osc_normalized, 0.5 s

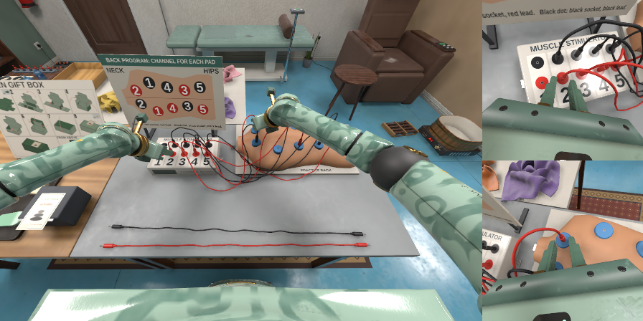R 672 -70 117, 57 28 -77, 43 -90 0, 24. L 557 279 92, 52 -23 -82, -41 -91 0, 23. Base. Head 0 53. Camera 132 0 594, 61 0 -80, 0 -100 0

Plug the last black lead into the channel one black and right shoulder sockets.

[-0.344, -0.180, 0.490, -0.219, 0.140, 0.136, 0.56, -0.226, 0.099, 0.434, 0.248, 0.160, -0.153, 0.57, 0.000, 0.000, 0.000, 0.000, 0.000]
